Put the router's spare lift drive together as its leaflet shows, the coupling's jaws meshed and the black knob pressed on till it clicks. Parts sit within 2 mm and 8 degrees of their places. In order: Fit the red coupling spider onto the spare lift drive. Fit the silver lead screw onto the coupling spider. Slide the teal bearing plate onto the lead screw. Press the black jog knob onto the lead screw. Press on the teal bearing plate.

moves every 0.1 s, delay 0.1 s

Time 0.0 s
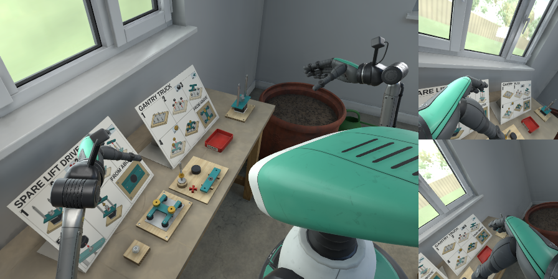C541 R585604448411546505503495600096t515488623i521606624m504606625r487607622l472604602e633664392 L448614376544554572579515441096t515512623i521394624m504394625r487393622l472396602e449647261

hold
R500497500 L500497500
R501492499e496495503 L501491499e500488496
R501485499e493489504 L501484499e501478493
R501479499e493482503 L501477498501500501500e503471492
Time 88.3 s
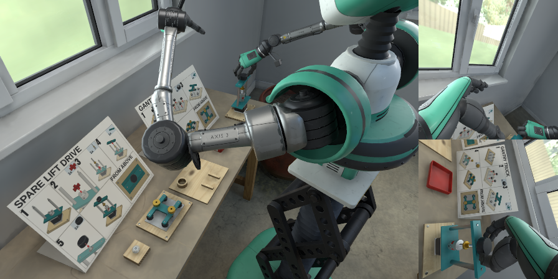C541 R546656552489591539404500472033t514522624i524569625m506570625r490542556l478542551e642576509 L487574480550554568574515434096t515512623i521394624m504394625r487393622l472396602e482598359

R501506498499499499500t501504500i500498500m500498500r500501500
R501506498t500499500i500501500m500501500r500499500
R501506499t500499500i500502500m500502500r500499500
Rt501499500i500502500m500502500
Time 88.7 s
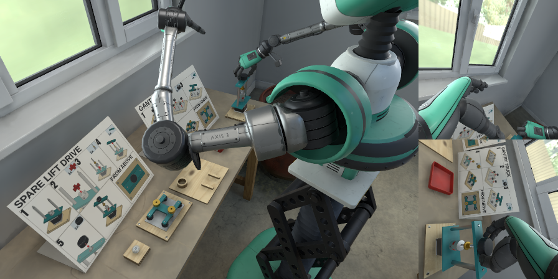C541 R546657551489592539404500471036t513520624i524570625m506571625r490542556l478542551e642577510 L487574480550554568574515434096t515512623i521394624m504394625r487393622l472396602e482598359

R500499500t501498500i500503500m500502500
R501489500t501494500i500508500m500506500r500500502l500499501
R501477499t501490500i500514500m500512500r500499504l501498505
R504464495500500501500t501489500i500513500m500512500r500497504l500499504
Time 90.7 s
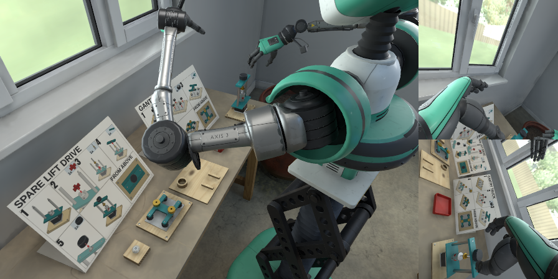C541 R560633533476591532406486469066t515506624i524587625m507587625r490540566l479539560e670578499 L487574481550554568574515434096t515512623i521394624m504394625r487393622l472396602e482598359

done
